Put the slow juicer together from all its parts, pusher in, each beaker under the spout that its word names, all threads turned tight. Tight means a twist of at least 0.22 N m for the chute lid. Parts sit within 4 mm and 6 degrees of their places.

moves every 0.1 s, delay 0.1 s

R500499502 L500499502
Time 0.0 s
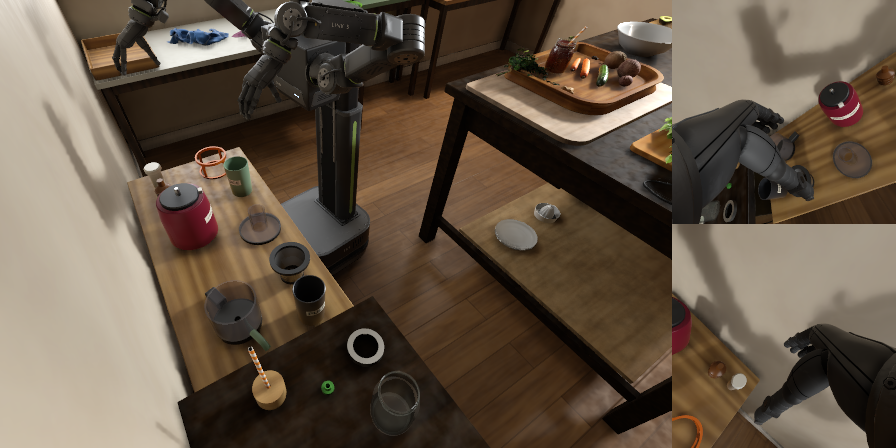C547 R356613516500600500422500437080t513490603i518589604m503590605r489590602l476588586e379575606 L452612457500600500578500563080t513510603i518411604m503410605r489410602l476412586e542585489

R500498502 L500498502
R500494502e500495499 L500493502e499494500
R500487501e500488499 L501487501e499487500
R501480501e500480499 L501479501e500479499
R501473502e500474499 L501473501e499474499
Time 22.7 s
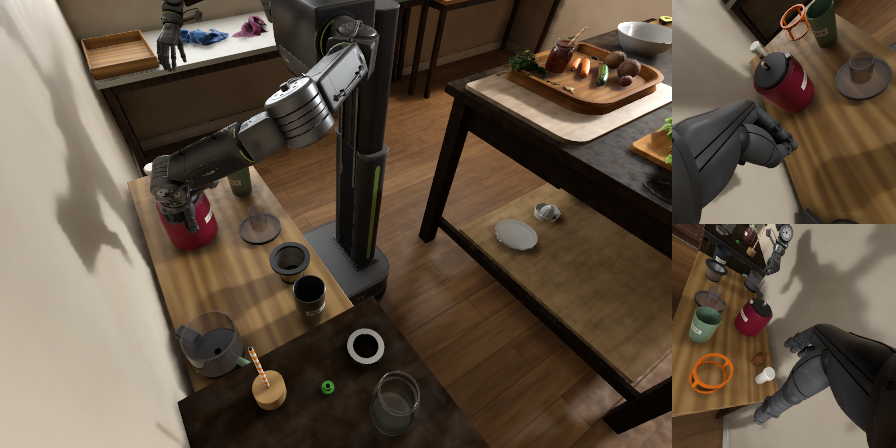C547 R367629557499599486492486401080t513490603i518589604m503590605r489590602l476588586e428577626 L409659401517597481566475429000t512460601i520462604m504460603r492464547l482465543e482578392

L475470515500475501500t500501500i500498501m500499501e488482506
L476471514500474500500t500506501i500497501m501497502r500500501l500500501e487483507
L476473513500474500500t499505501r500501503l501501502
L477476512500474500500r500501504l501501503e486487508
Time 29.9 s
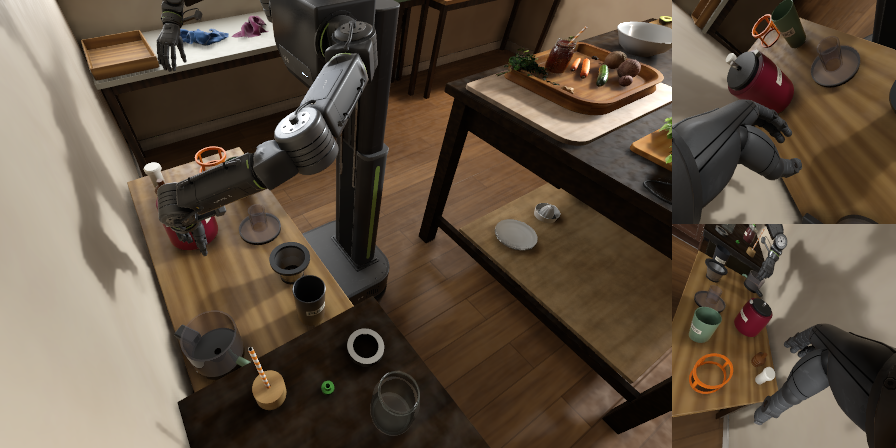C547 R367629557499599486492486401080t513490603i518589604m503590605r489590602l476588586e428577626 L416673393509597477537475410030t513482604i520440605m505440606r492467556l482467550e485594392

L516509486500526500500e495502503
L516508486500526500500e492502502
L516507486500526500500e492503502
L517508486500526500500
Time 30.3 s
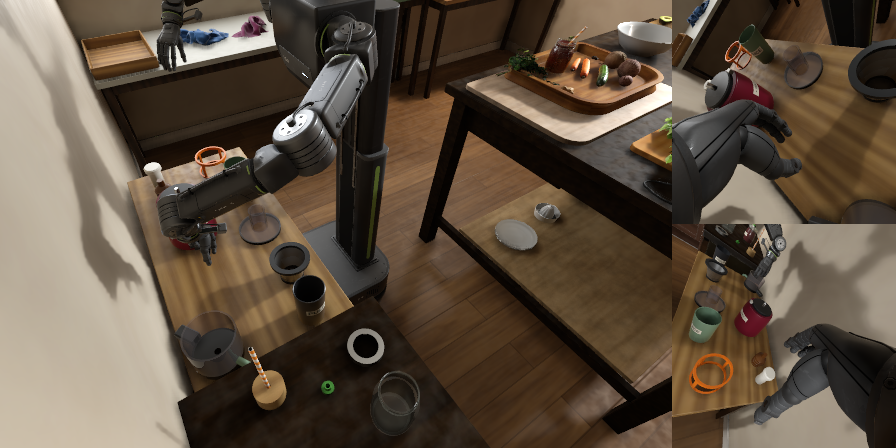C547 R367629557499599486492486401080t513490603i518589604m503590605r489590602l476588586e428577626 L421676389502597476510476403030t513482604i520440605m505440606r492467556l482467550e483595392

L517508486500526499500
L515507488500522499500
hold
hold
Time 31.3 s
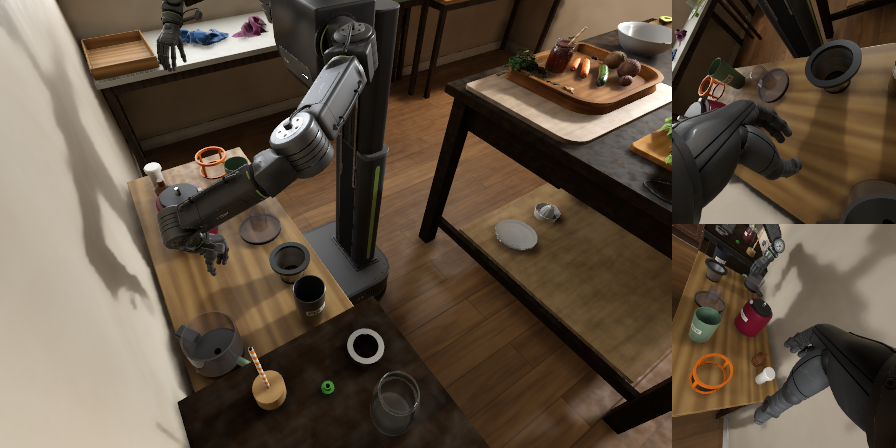C547 R367629557499599486492486401080t513490603i518589604m503590605r489590602l476588586e428577626 L425678384496597476484476404030t513482604i520440605m505440606r492467556l482467550e482597393

B513521500
B521534500
B525541501
B524540501
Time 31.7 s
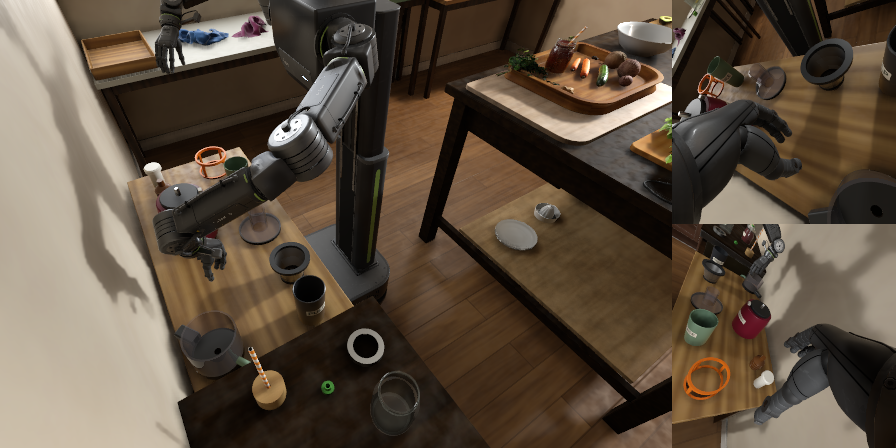C547 R367629547499599485492485401080t513490603i518589604m503590605r489590602l476588586e427577612 L425678374496597476484475404030t513482604i520440605m505440606r492467556l482467550e482597379

B518530501
B509515500
hold
hold
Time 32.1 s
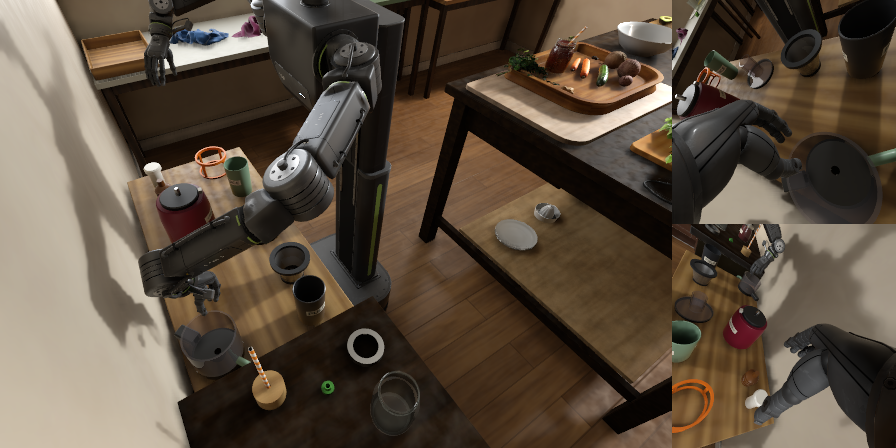C547 R367628531499599487492487401080t513490603i518589604m503590605r489590602l476588586e428577602 L425680359496597477484477404030t513482604i520440605m505440606r492467556l482467550e483597369

L501497505
hold
hold
hold
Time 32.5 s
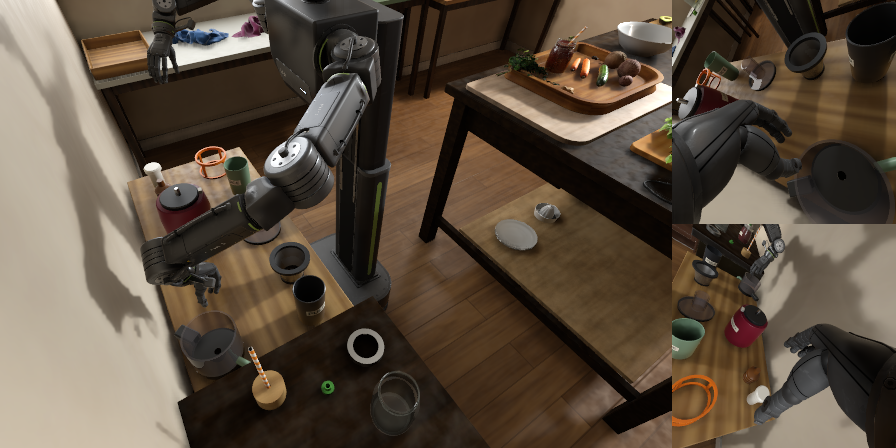C547 R366629534499599486492486401080t513490603i518589604m503590605r489590602l476588586e427577603 L425678362497597476484476404030t513482604i520440605m505440606r492467556l482467550e482597370

hold
hold
hold
hold
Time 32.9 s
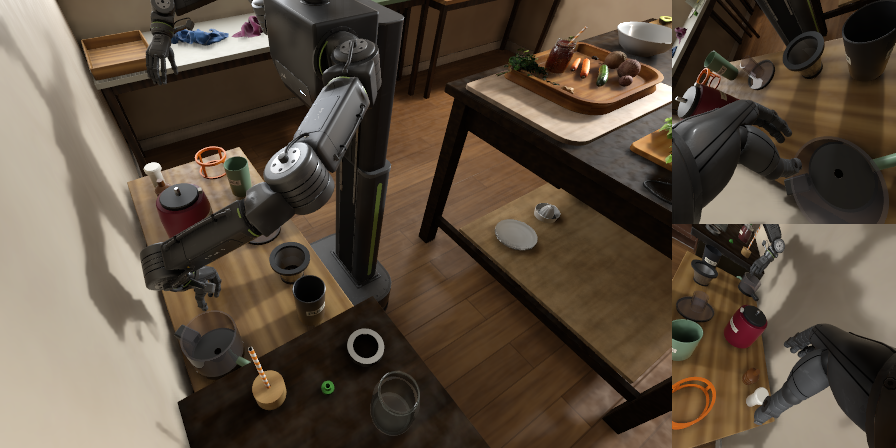C547 R367629534499599486492486401080t513490603i518589604m503590605r489590602l476588586e428577603 L425678361496597476484476404030t513482604i520440605m505440606r492467556l482467550e483597370

hold
hold
hold
L503511501
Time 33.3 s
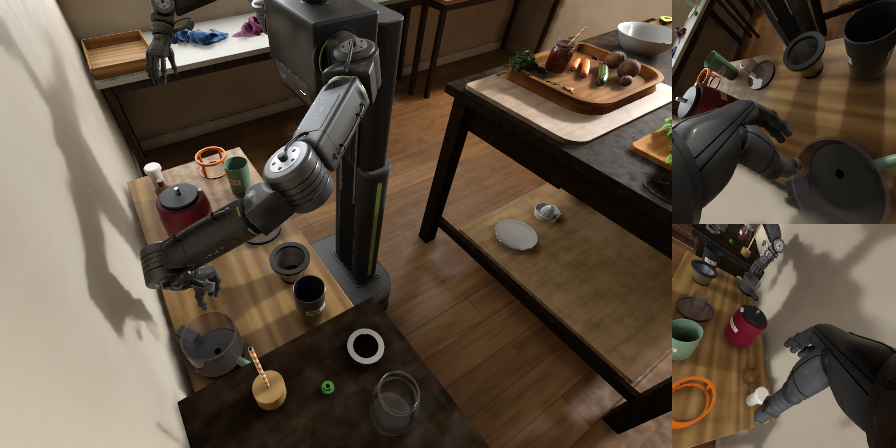C547 R366629533499599486492486401080t513490603i518589604m503590605r489590602l476588586e427577603 L425679361497597476484476404030t513482604i520440605m505440606r492467556l482467550e482597370

L505524502
L506537502
L506541501500500501500
L505540501
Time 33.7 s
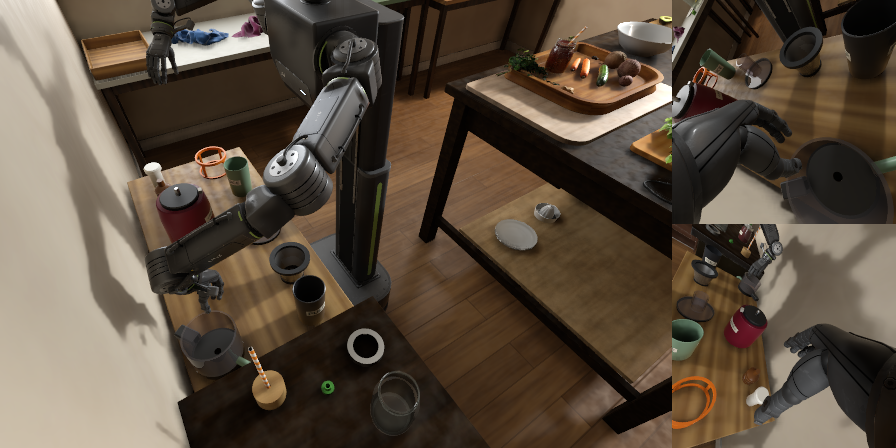C547 R367629534499599486492486401080t513490603i518589604m503590605r489590602l476588586e427577603 L426686361497597476484476404030t513482604i520440605m505440606r492467556l482467550e481603372

L503535501
L502531501
L501527501
L501520501
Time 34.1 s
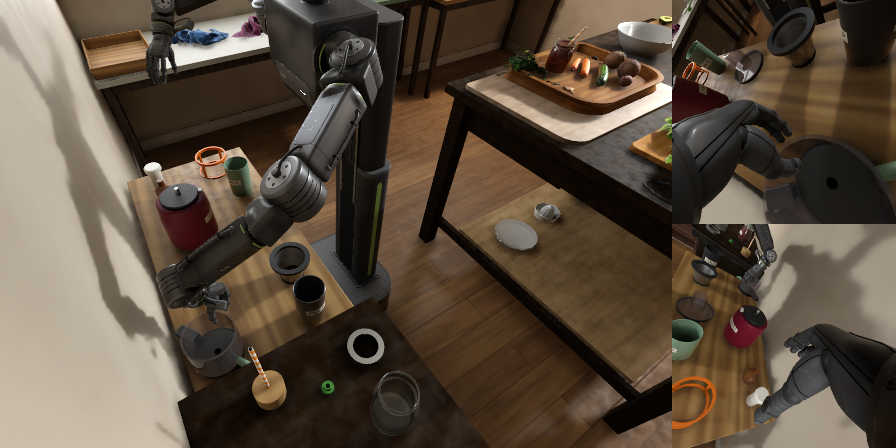C547 R367629534499599486492486401080t513490603i518589604m503590605r489590602l476588586e427577603 L427697362496597477484476404030t513482604i520440605m505440606r492467556l482467550e478610376

hold
hold
hold
hold
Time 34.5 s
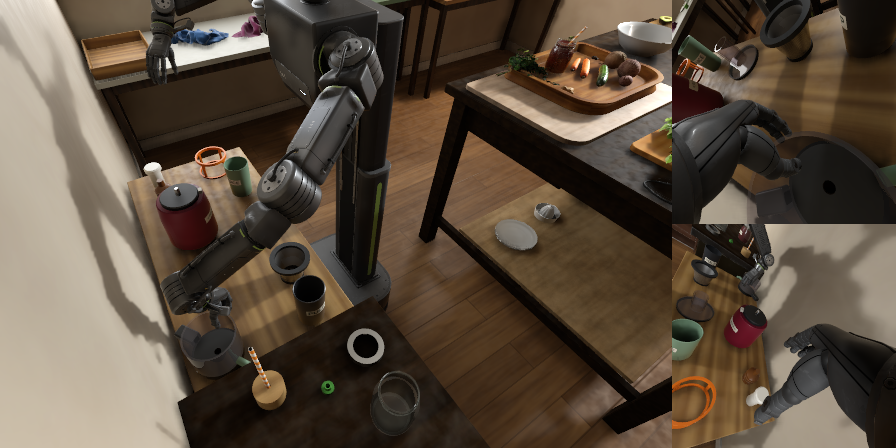C547 R367629534499599486492486401080t513490603i518589604m503590605r489590602l476588586e427577603 L427701362496597476484476404030t513482604i520440605m505440606r492467556l482467550e476612378

Lt500498500i500502500m500504499
Lt500496500i500504500m500506499
Lt500496500
Lt500496500i500504500m500504500
Lt500496500i500504500m500504500
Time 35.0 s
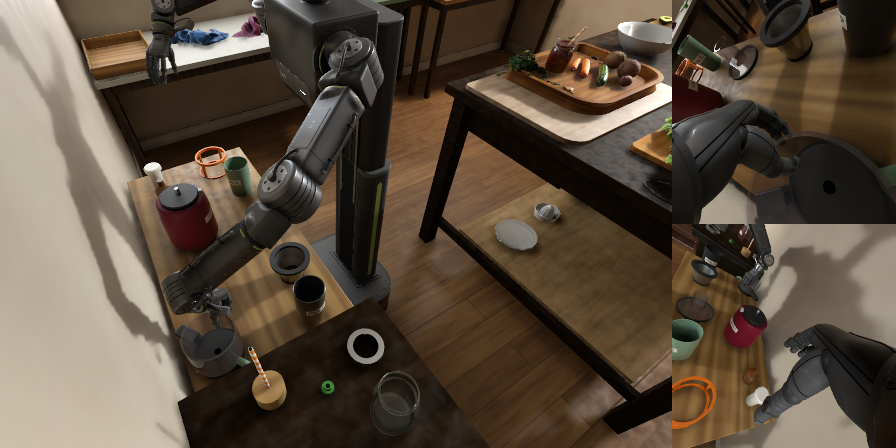C547 R366629534499599486492486401080t513490603i518589604m503590605r489590602l476588586e427577603 L427701362496597476484476404022t513479604i520443605m505445605r492467556l482467550e476612378

Lt500496500i500504500m500504500
Lt500496500i500504500m500504500
Lt500496500i500504500m500504500
Lt500496500i500504500m500504500
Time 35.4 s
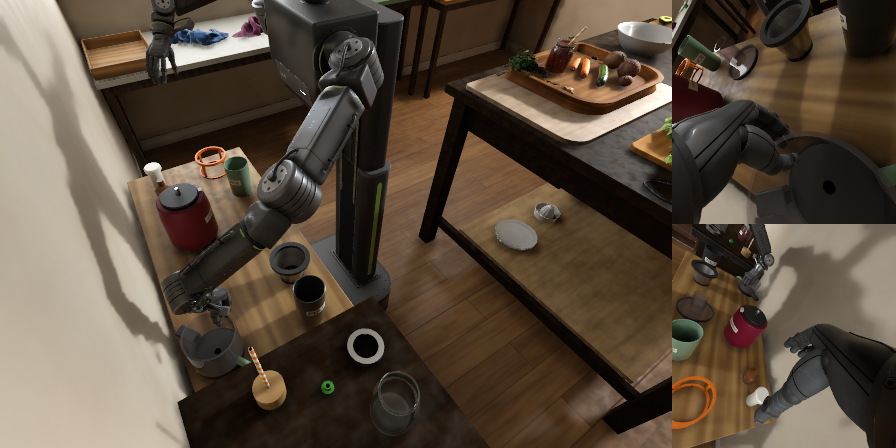C547 R366629534499599486492486401080t513490603i518589604m503590605r489590602l476588586e427577603 L427701362496597476484476404013t513474604i520448605m505449605r492467556l482467550e476612378

Lt500496500i500504500m500504500
Lt500496500i500504500m500504500
Lt500496500i500504500m500504500
Lt500496500i500504500m500499500
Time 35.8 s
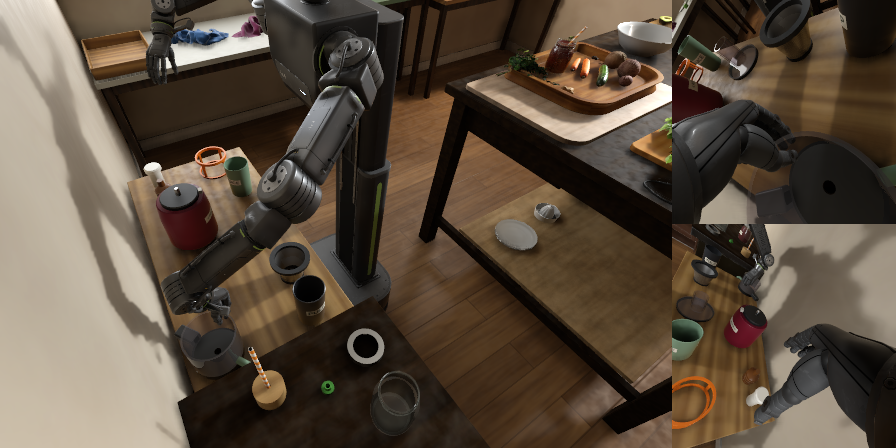C547 R366629534499599486492486401080t513490603i518589604m503590605r489590602l476588586e427577603 L427701362496597476484476404004t513470604i520452605m505453605r492467556l482467550e476612378

Lt500496500i500505500
Lt500499500i500502500m500502500
Lt501488495i498505497m499508497r500499498l500500499
Lt503477488i496511494m499513493r500500497l501500498
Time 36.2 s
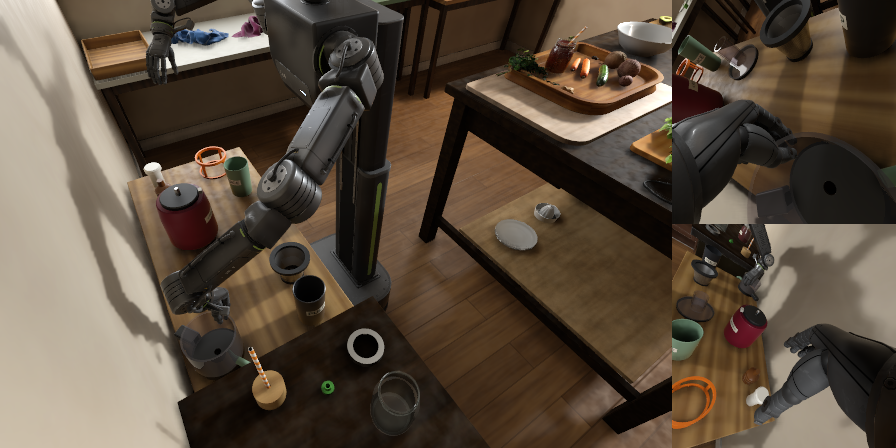C547 R366629534499599486492486401080t513490603i518589604m503590605r489590602l476588586e427577603 L427701362496597476484476404001t513468605i521455606m505454606r492467556l482467550e476612378

Lt504470483i496515492m499515491
Li497514493r500500498l501499498
Lr500500498l501500498
L501497500r500500498
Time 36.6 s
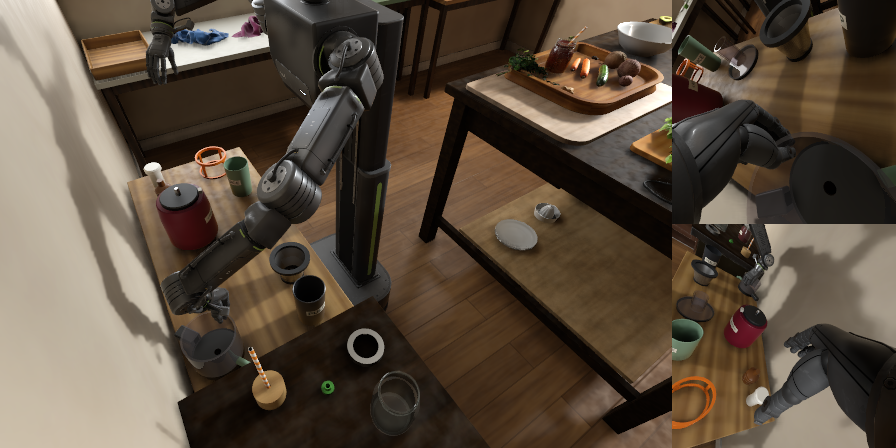C547 R366629533499599486492486401080t513490603i518589604m503590605r489590602l476588586e427577603 L427702362496597477484476404000t512466604i518456605m504455605r492466553l483467548e476612378

L501489500r500500498l500500498
L501479500e506482489
L501466500r500500498l500500498
L502457500
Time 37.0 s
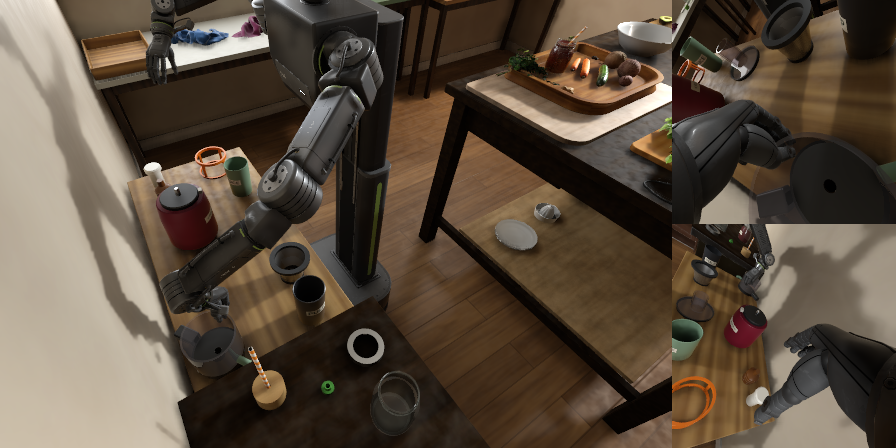C547 R366629533499599486492486401080t513490603i518589604m503590605r489590602l476588586e428577603 L427698362496597477484476404000t512466604i519456605m504455605r492466551l482467546e478608375

L502457500r500500498l500499498
L502463500
L501475500
Lr500499499l500499499
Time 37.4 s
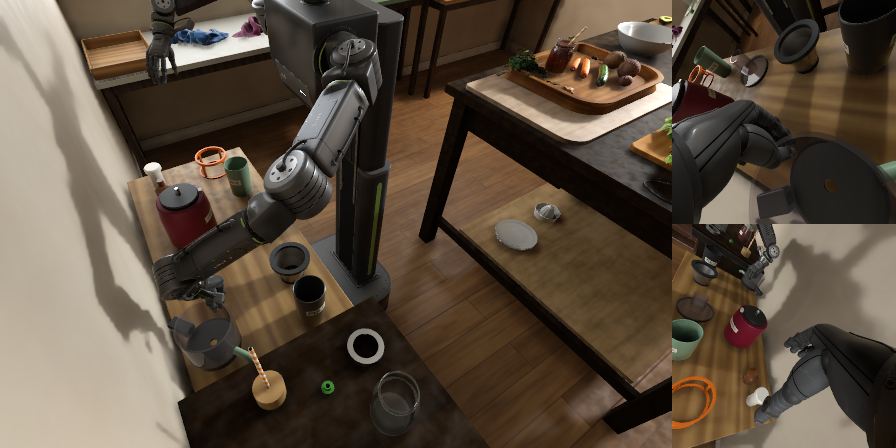C547 R367629534499599486492486401080t513490603i518589604m503590605r489590602l476588586e428577603 L427686362496597477484476404000t512466604i519456605m504455605r492466549l482466544e483601371

hold
hold
hold
L498491512499497500500t504472485r499499499
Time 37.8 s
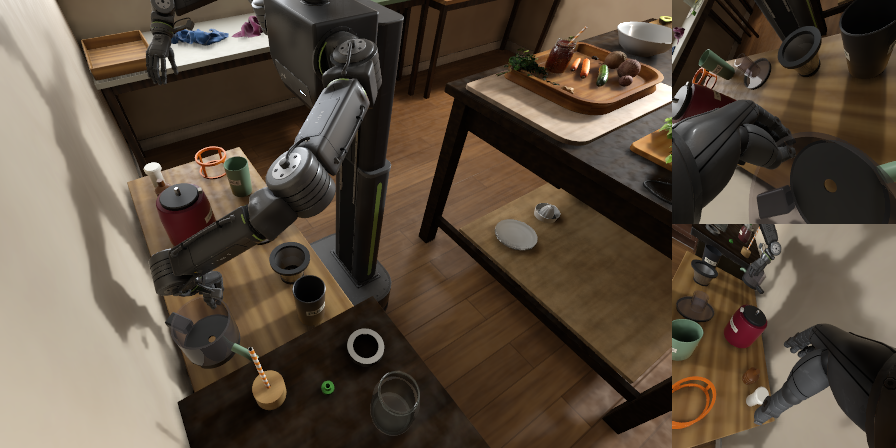C547 R366629533499599486492486401080t513490603i518589604m503590605r489590602l476588586e427577603 L427684362496597477484476404000t512466604i519456605m504455605r492466548l482465543e483600370

L495484524499493500500
L490474540499488500500e509481494
L487468551499485500500e507478494
L485463559499483501500e505476494
